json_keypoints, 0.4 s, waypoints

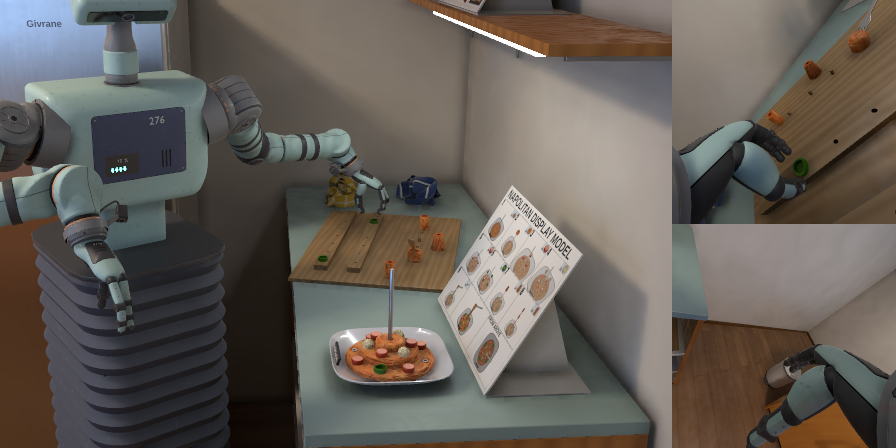R 418 -203 216, 0 0 -100, 100 0 0, 81, tips 13 -10 103, 18 89 104, 3 90 105. L -148 753 61, 0 0 -100, -65 -76 0, 34, tips 13 -16 105, 18 -62 106, 3 -63 106. Base. Camera 1555 -618 752, -76 56 -32, 59 81 0
{"right": {"points": [418.6, -203.0, 336.3, 368.2, -203.0, 216.4, 468.8, -203.0, 216.3], "thumb": [12.7, -10.3, 103.3], "index": [17.8, 89.0, 104.3], "middle": [3.4, 89.6, 105.3]}, "left": {"points": [-147.7, 752.3, 181.4, -165.1, 732.4, 61.3, -130.3, 773.2, 61.5], "thumb": [12.9, -16.1, 104.7], "index": [18.0, -62.3, 105.6], "middle": [3.4, -62.5, 105.6]}, "base": [0.0, 0.0, 0.000]}

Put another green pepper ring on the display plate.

{"right": {"points": [418.6, -203.2, 336.3, 368.1, -203.2, 216.4, 468.7, -203.1, 216.3], "thumb": [12.6, -10.3, 103.3]}, "left": {"points": [-142.3, 758.2, 160.2, -157.7, 740.4, 40.1, -126.7, 776.8, 40.3], "thumb": [12.9, -22.1, 103.7], "index": [18.0, -58.3, 104.6], "middle": [3.4, -60.5, 104.6]}, "base": [0.2, -0.2, 0.000]}
